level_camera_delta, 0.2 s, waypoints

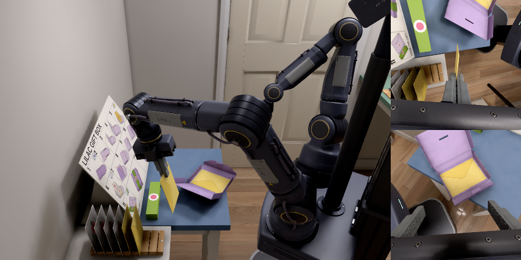R 190 738 999, -45 83 -33, -59 0 81, 110. L -83 658 745, 26 96 -6, 95 -27 -15, 0. Base. Camera 880, 1 56 83, 100 -1 0

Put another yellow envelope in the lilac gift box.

R500500500 L539492563497518491500 B500500500
